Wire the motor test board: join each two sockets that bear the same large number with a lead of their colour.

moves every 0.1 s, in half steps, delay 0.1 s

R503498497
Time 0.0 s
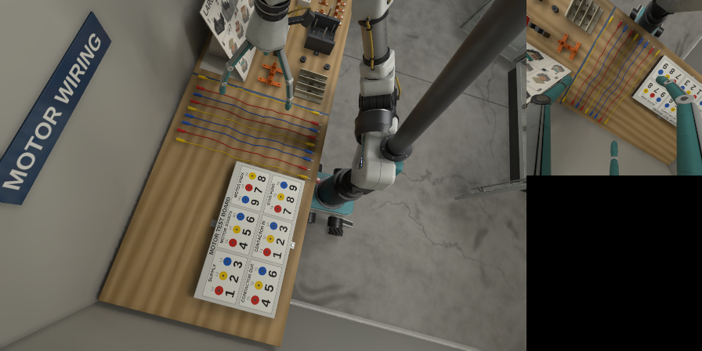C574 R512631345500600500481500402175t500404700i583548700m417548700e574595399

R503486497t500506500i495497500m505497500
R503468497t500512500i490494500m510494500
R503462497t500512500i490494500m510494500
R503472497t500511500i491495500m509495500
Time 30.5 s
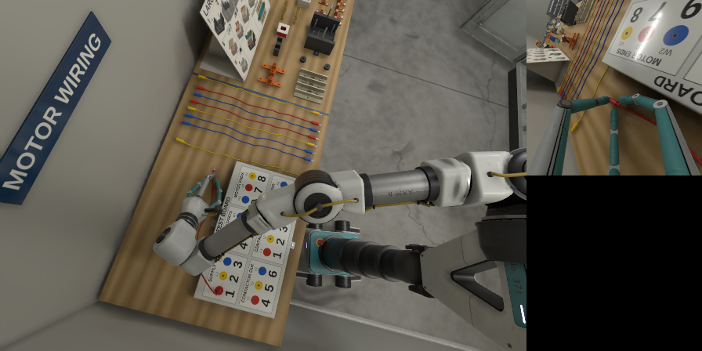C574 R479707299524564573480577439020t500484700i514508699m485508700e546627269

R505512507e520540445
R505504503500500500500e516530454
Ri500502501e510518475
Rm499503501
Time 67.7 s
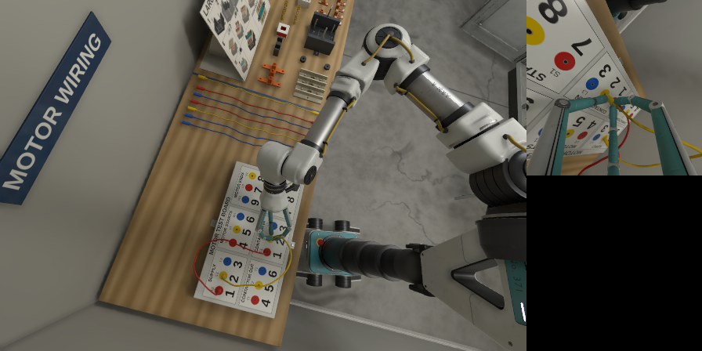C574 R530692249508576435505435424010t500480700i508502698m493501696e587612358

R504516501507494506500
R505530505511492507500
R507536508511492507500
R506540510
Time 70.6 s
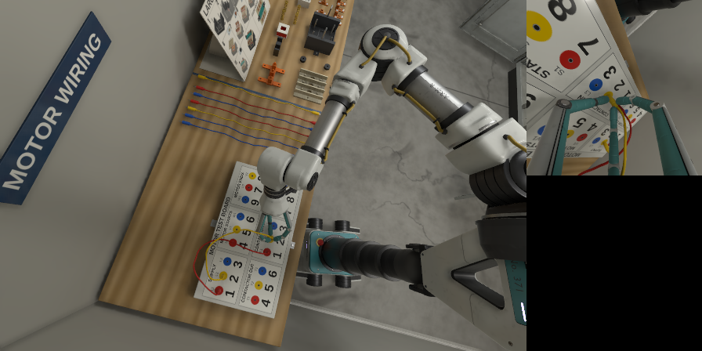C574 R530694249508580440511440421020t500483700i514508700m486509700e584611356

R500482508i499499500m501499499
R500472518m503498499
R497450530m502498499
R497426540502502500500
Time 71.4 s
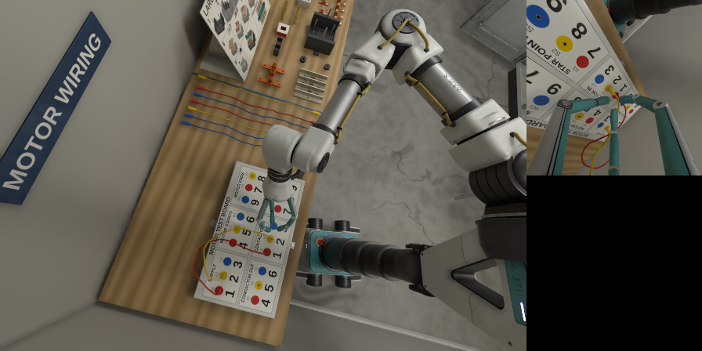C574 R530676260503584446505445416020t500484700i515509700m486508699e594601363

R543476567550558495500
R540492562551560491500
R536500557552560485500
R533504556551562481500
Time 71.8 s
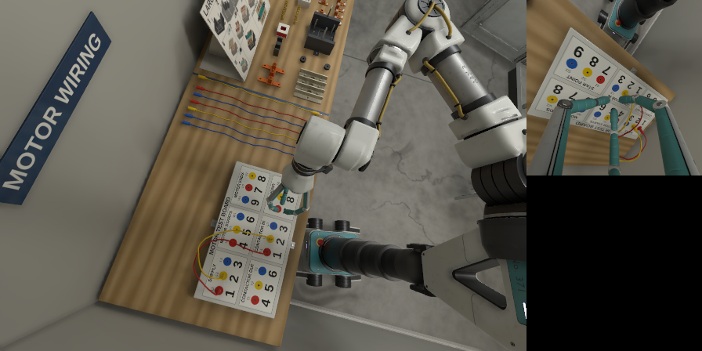C574 R536672276492597477469476408020t500484700i514508700m486508699e597596365

R531508556550562476500
R530512558547562472500
R528514557544562467500
R528516559541560462500
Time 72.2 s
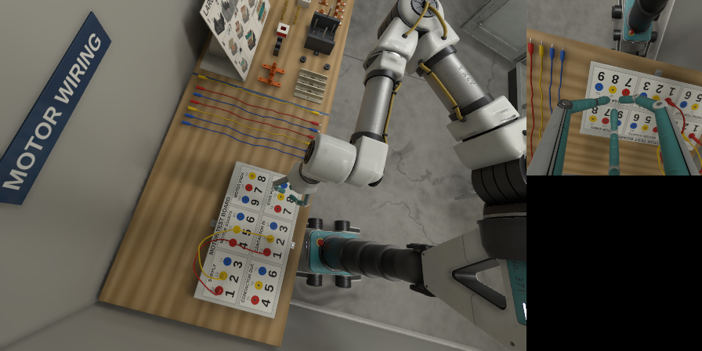C574 R542674288505600506436508424020t500484700i514508700m486508699e588594360

R527518561538560459500
R527520563534560456500
R525526563530560456500e469498481
R525530565527560453500e475504482
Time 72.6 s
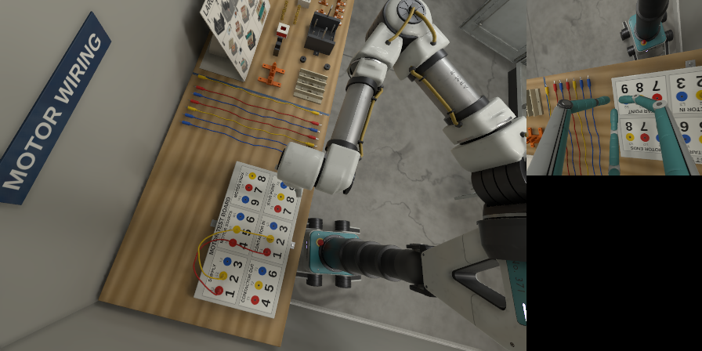C574 R549678300535592518420540455020t500484700i514508700m486508699e581594355

R524534567521560451500e484514488
R525542571516560448500e488530491
R528560576511556451500
R530578578508550457500
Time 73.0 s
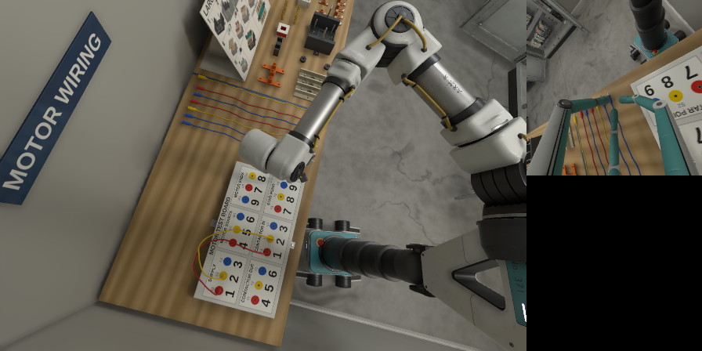C574 R555684311566575509426567489020t500484700i514508700m486508699e579598353

R529590564505534470500
R523592544502520484500
R514576521
R505554505
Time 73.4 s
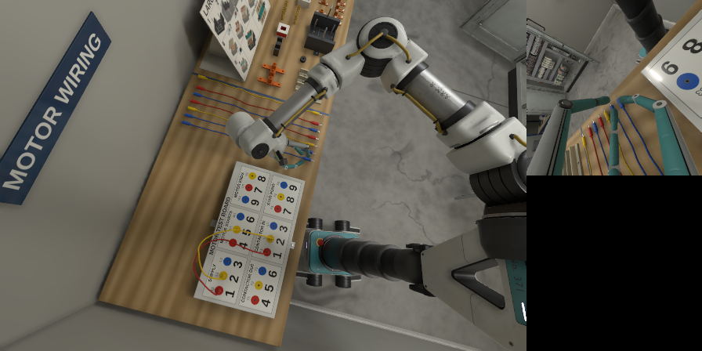C574 R560699320577564498436577501020t500484700i514508700m486508699e578607353

R502528498
R501512496
hold
hold
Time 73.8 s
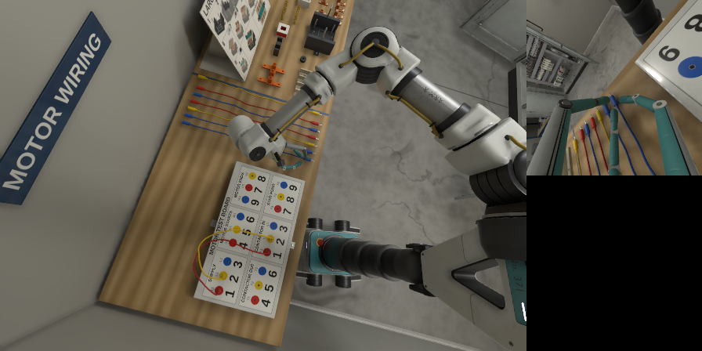C574 R559703320577564498436577501020t500484700i514508700m486508699e578609352

hold
R504500501
R507504504
R513510507
R516516510502498498500
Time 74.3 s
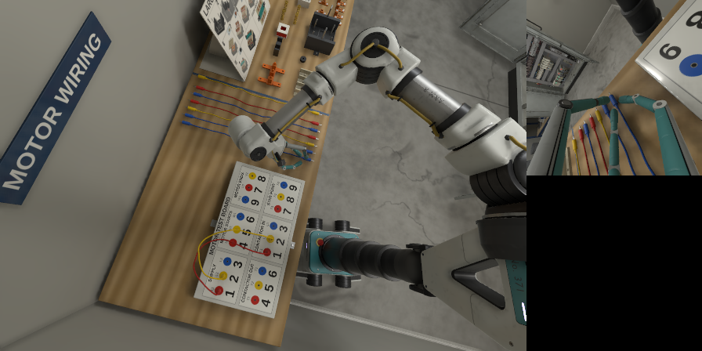C574 R561705321576565498435576501020t500484700i514508700m486508699e578609352

R518522510
R517524508
R514522503
R510516500
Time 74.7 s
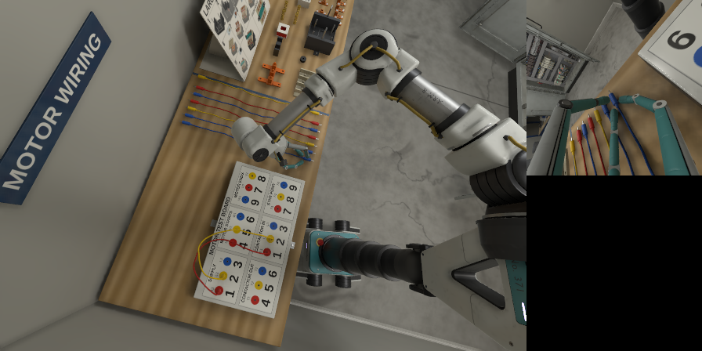C574 R563708323577564499436577501019t500484700i514507700m486508699e579611352

Ri500501500
hold
Ri501505501m499504502
hold
Ri501506501m499505502
Rt500496500i487496497m513496497
Ri477491491m523491491
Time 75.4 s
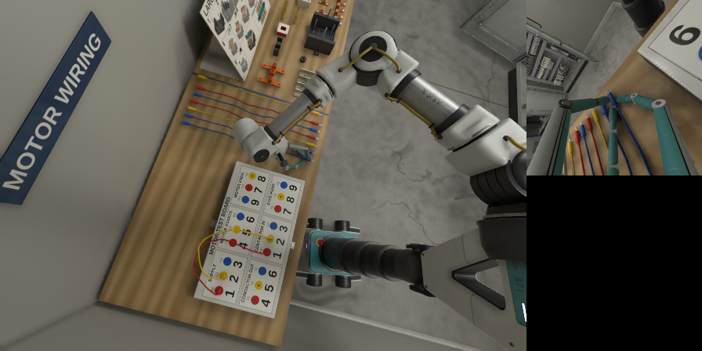C574 R563709323577564499436577501015t500483700i512504698m489504699e579612352

Ri480492492m520492492
Ri485496494m516496493
Ri486500495m516500494
hold
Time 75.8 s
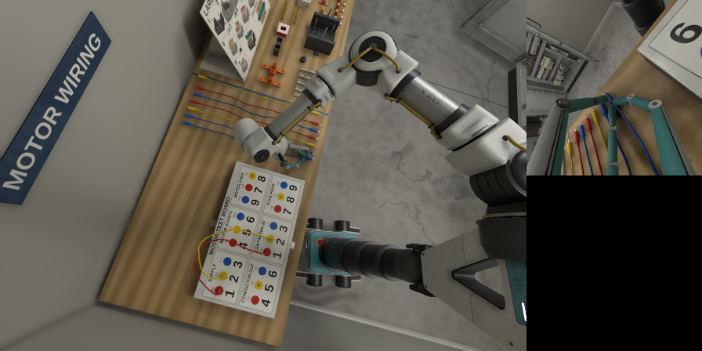C574 R563710323577564499436577501010t500480700i507500697m493500697e579612352

hold
hold
hold
hold
R501484496e500488502
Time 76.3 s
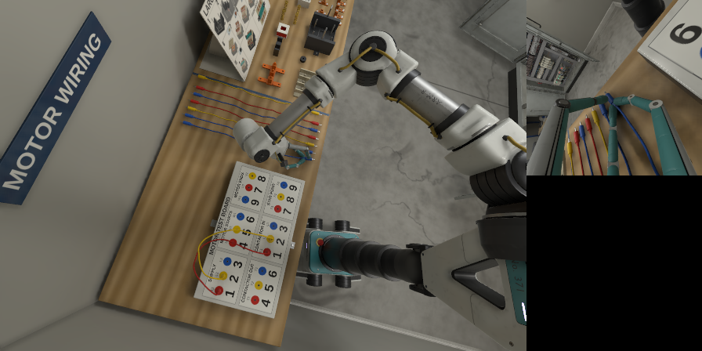C574 R563710323577564499436577501010t500480700i508501697m494501697e579612352

R499466494
R498436491500500502500
R497412487499500504500
R489384477500500510500
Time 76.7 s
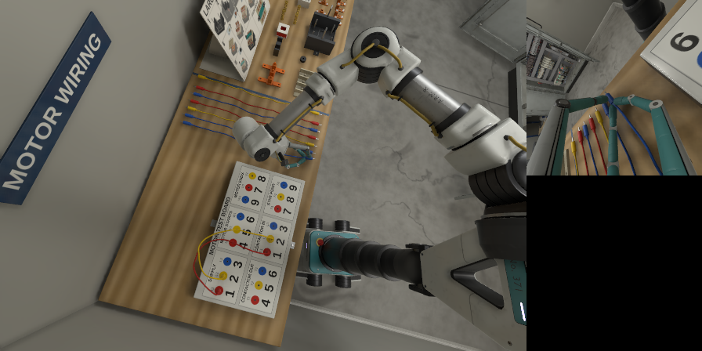C574 R563703322576565499435576501010t500480700i508501697m494501697e581607354

R481366465500498516500e524436522
R471360446500498527500e528430523
R464364433500498537500e525434516
R457378419500498547500e526440514
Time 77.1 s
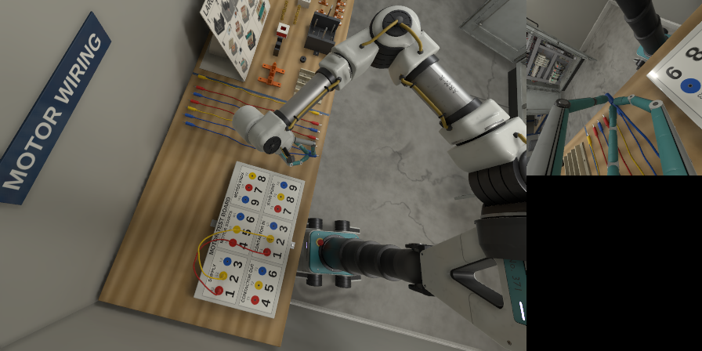C574 R557679315566575500425566500010t500480700i508501697m494501697e585596358

R451392409498496553500e519446508
R446410402498496557500e510456502
R443424395497496559500e501462496
R440438390497496561500e492470490
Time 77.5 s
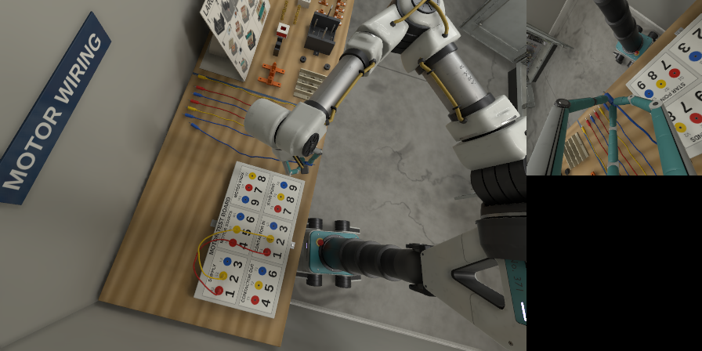C574 R547665301541591501409541498010t500480700i508501697m494501697e587587358

R437448388497496561500e483472484
R435458385497496561500e479478483
R433468385497498561500e470486477
R434476383495496560500e463496471
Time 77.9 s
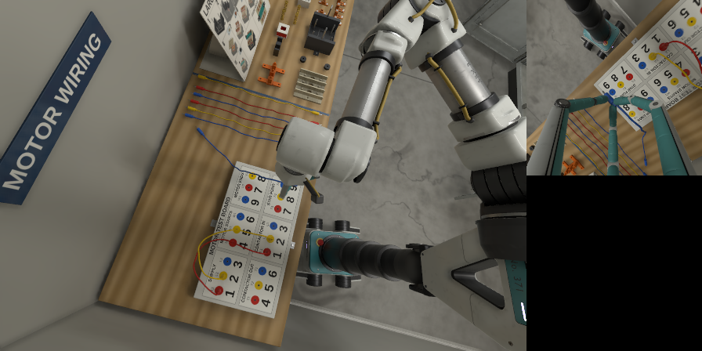C574 R534658282506600501400506496010t500480700i508501697m494501697e582582354

R434482383495496560500e456504466
R432486382494496562500e451510461
R432490382494496562500e445518453
R432496380493496560500e439526443
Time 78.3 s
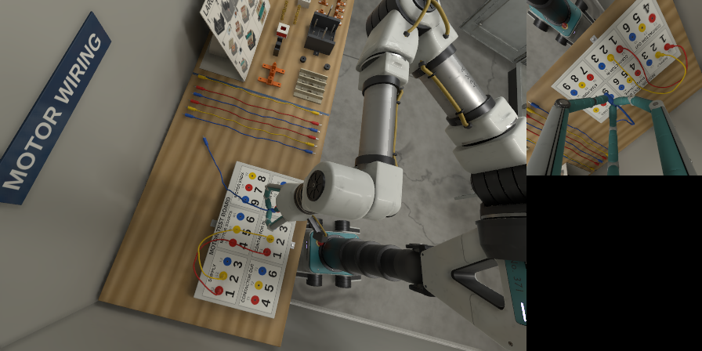C574 R519654262471596499405471494010t500480700i508501697m494501697e572583346

R431502378493494558500
R427514377495496552500
R428530382494496546500
R440564403497498534500
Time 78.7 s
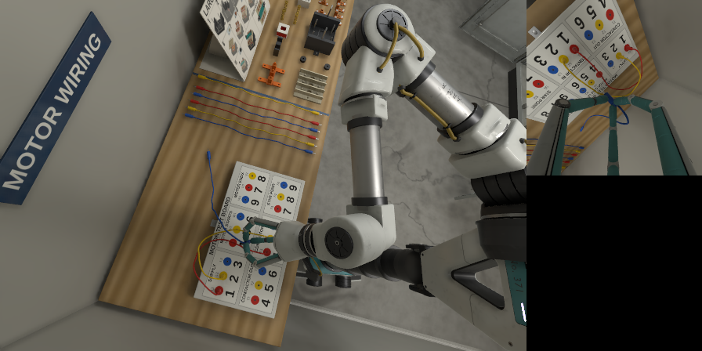C574 R504655242442581496419442493010t500480700i508501697m494501697e559590332

R456596429497498524500e462582442
R476620462499498514500e481584467
R491624484e495582485
R501610496e503570497
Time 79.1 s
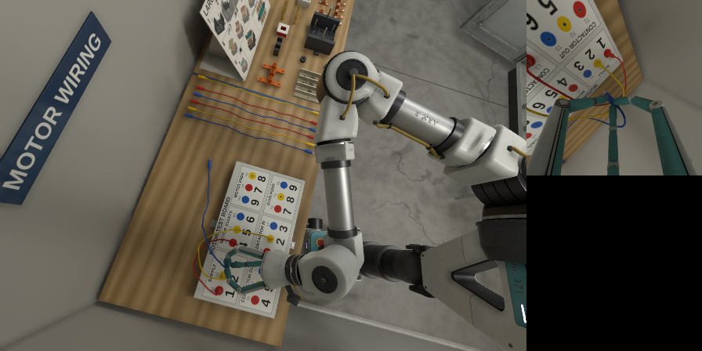C574 R496671230432573494427432493010t500480700i508501697m494501697e553604323

R502586500
R502558498
R502538498
R502522498
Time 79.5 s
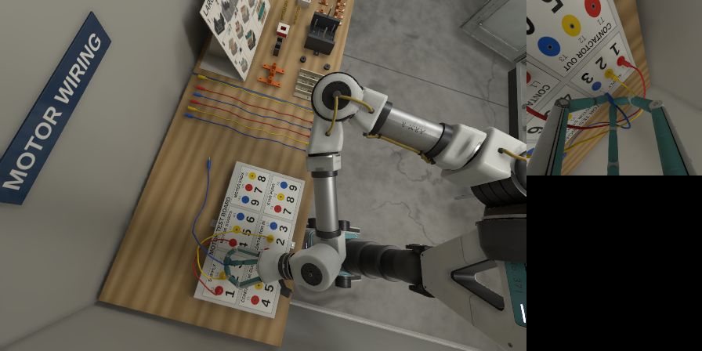C574 R496686230431572494428431493010t500480700i508501697m494501697e553612322

hold
hold
hold
R503506497503500503500
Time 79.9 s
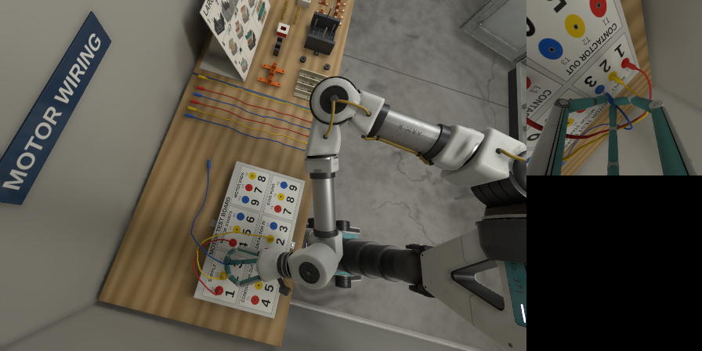C574 R496688230431572494428431493010t500480700i508501697m494501697e553613322

R505512497505500503500
R505516497506500501500
R502512498504500501500
R502510498
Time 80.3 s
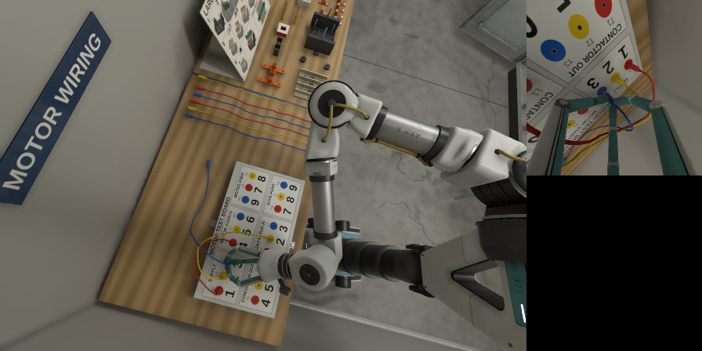C574 R496690230431572496429430491010t500480700i508501697m494501697e553615320

R502510498
hold
R502504498
hold
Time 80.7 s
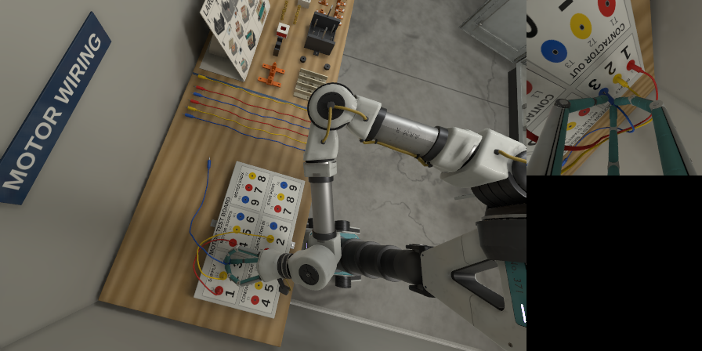C574 R496691230430571496429430491010t500480700i508502697m494502697e553616320

R502502498
hold
hold
R504510499500502492500e498494498
R504518499497504485500e498490500
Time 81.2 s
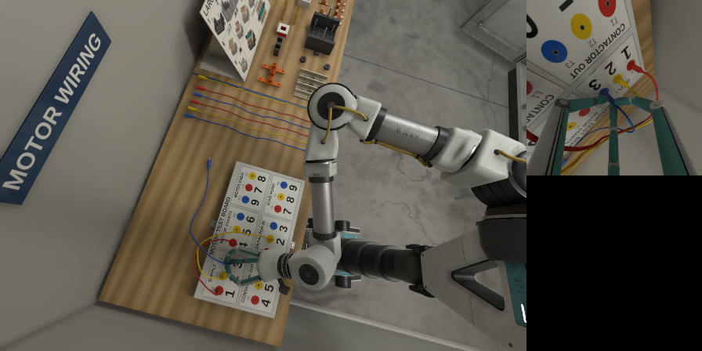C574 R496692230431572496428431491011t500480700i508503697m494503697e553615320

R508532500497506479500
R510544500497506479500
R514546501
R514548503
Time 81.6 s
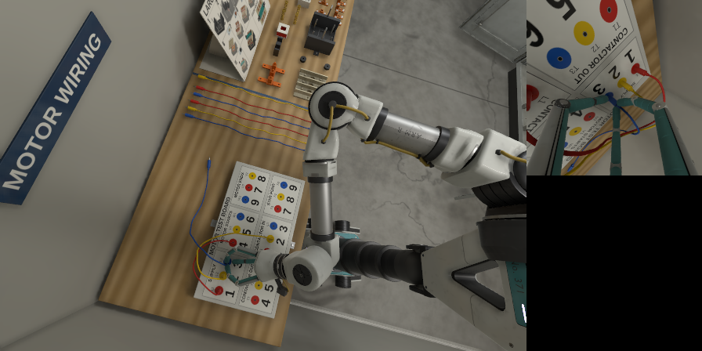C574 R498695230437578496422437495017t500480700i508509697m494510697e553615320

R510544502
R506534501m513490496
R496514499502502492500i488489496m513488495
R488496497
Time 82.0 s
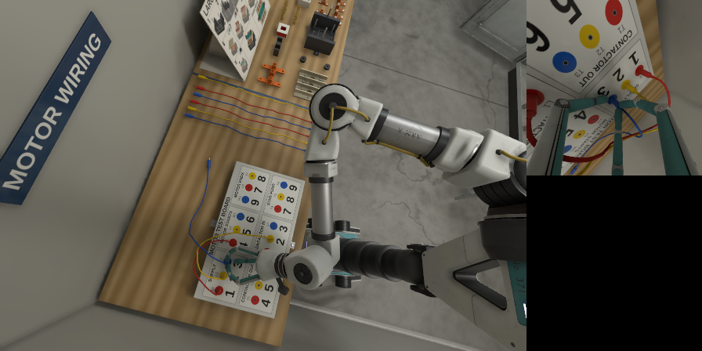C574 R498696230437578496422437496021t500480700i507513697m493514697e553616320

R484488497e496478501
R488486497
R494490499
hold
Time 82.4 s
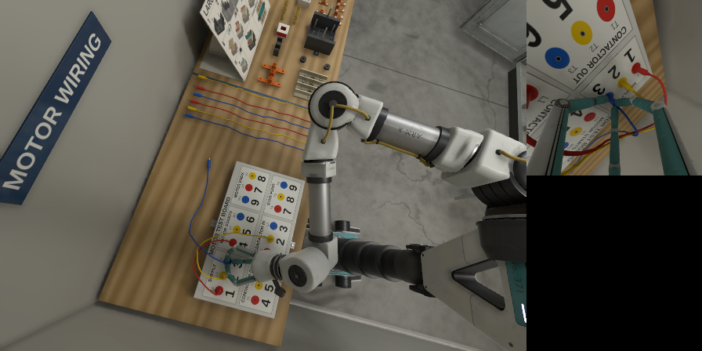C574 R496695230440580497420440496012t500480700i507504697m493504697e552613319

Ri488497496m513496496
R500498498i488496496m513496496
Ri488495496m512495496
Rt500504500i507507503m492506503
Ri509509504m491508504
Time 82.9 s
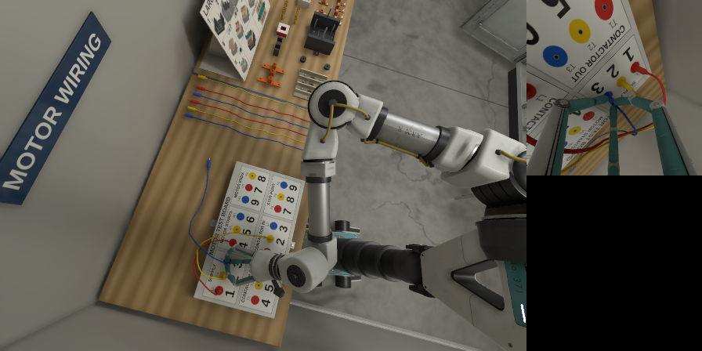C574 R496694230440580497420440496011t500480700i508501697m493502697e552613319

Ri509510504m490509504
R502496498i504503501m496503501
R507492497i499499499m501499499
R515482497
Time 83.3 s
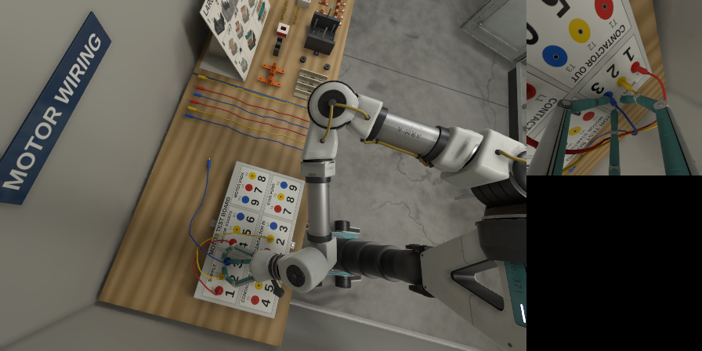C574 R496694230440580497420440496024t500484700i516510700m484510701e552613319

R523472499
R535448500i499499500
R542422503500498500500e505454522
R541390509501492494500e511422535
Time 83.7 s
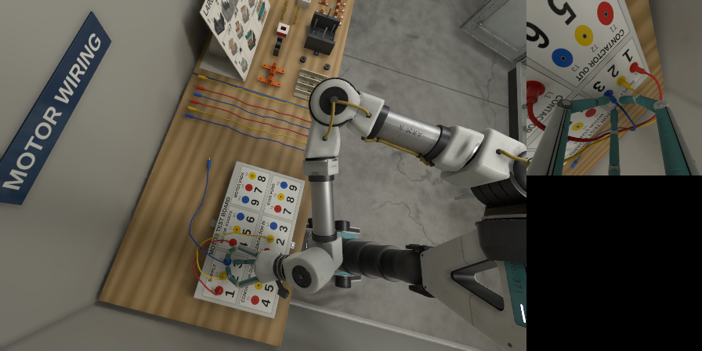C574 R501687230440580496420440496020t500484700i514508700m485509700e553610321

R528374523503484484500
R502390556506472471500
R475418585509462459500
R459450603513452450500
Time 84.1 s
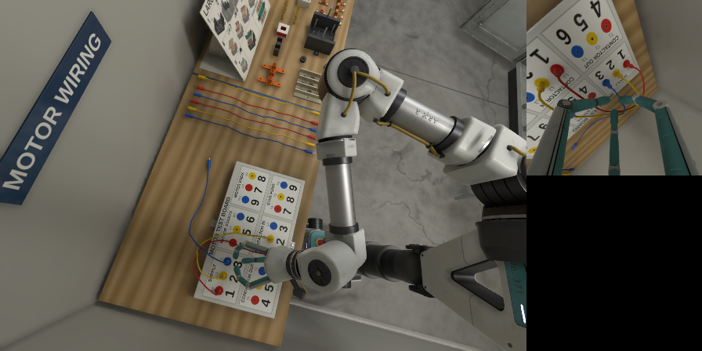C574 R503669238452587492414452482020t500484700i514508700m485509700e559593332

R451466602516448446500
R451480594522446447500
R452488588526444448500
R455494584531442452500
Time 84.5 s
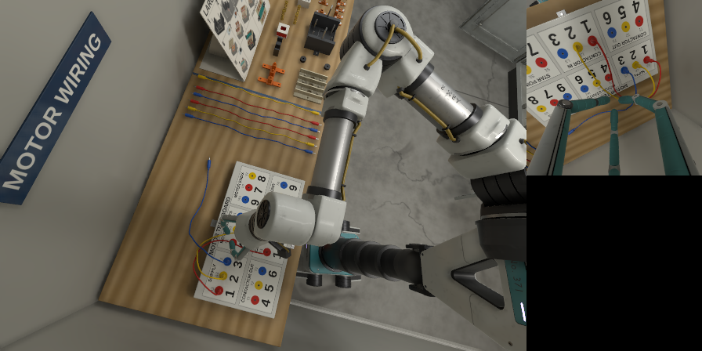C574 R496666256484598492414482451020t500484700i514508700m485509700e562584335

R455496584535442452500
R457500585540444458500
R457506585544444461500e446500402
R459514583547444465500e450506401
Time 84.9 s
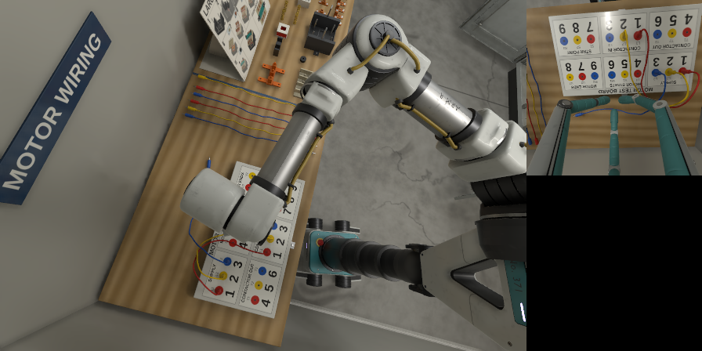C574 R491666270508599509432512428020t500484700i514508700m485509700e553582322

R459520581550444468500
R462530580553444475500
R464540578556444480500
R469558577557444484500
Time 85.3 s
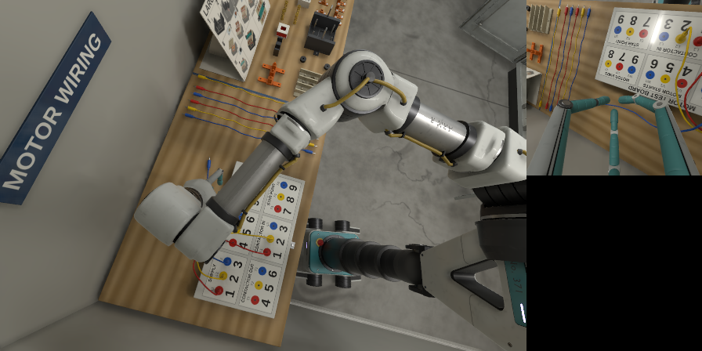C574 R484670289518588545468548419020t500484700i514508700m485509700e546586306

R472574572556446488500
R478600563549452492500e485564458
R482618551540460497500
R488622534527472498500
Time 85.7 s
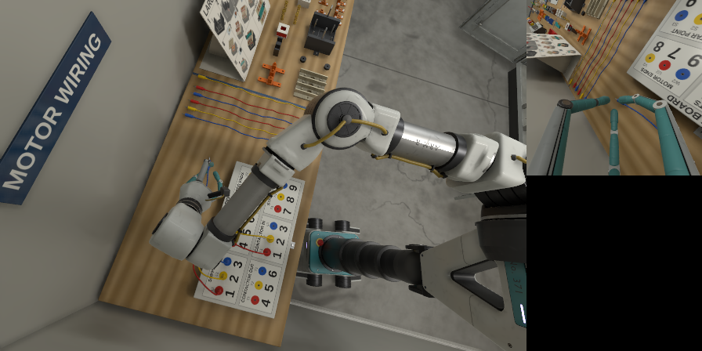C574 R478685303506569572494572431020t500484700i514508700m485509700e543596298

R494612519515484499500
R499584506
R502558500502498502500
R503530497
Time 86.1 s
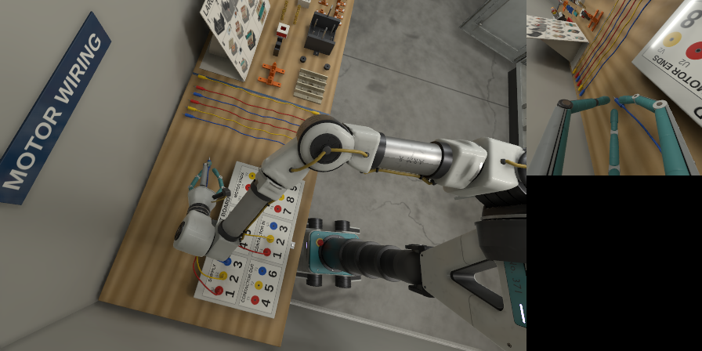C574 R477700306502564577499577436020t500484700i514508700m485509700e543608294

R502514498
hold
hold
hold
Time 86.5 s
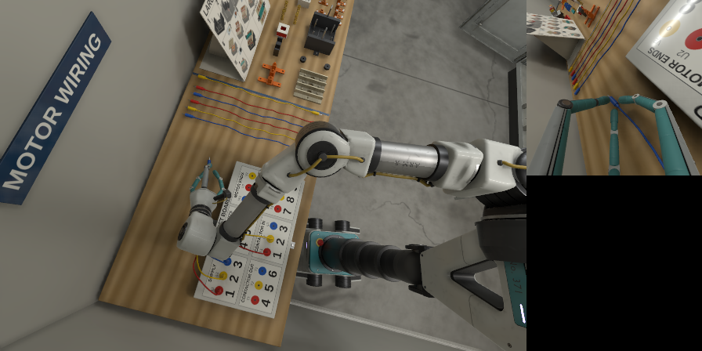C574 R477703306501564577499577436020t500484700i514508700m485509700e543610294

hold
R500498500
R497502503
R494510507
R493516513
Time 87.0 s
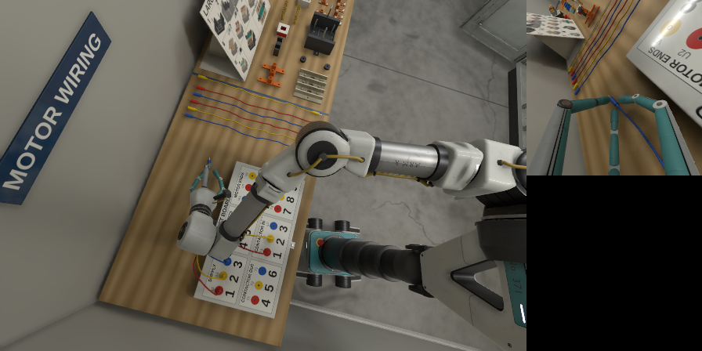C574 R476704306501564577499577436020t500484700i514508700m485509700e543611293

R493522515e503536495
R493522515e507538497
R498520510e506534499
R499514506
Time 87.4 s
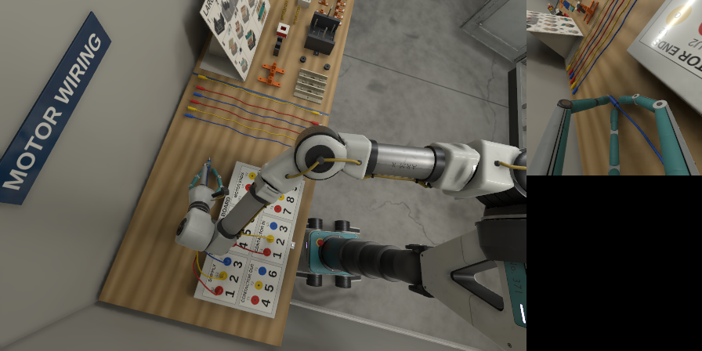C574 R475708309502564577499577436020t500484700i514508700m485509700e544616293

hold
R502504500
hold
Ri500504501m500503501
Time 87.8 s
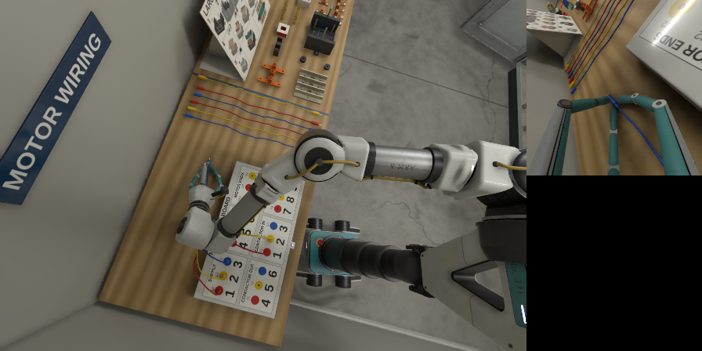C574 R475709309501564577499577436018t500484700i514505699m487506699e544617293

Rm499504501
Rt500496500i486495497m513494497
Ri478490491m522490491
Ri482491492m519491492
Ri484495493m516495493
